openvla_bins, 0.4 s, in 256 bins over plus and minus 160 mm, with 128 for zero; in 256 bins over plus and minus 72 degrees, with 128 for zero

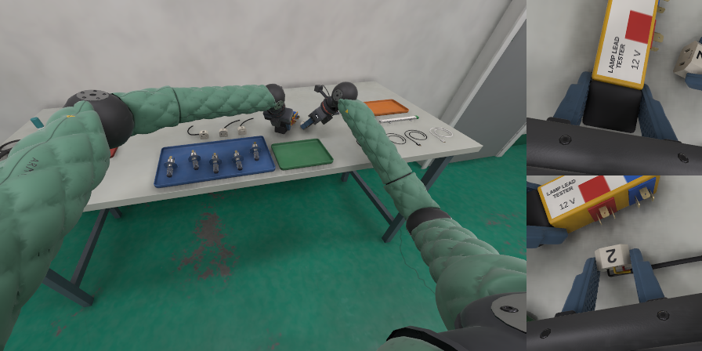R 187 -223 942, -49 31 82, 63 -53 57, 34. L 84 -216 943, 25 26 93, 90 29 -32, 48. Camera 499, 0 -74 -68

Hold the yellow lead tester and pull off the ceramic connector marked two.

129 116 119 128 128 128 57 128 128 128 129 128 128 157
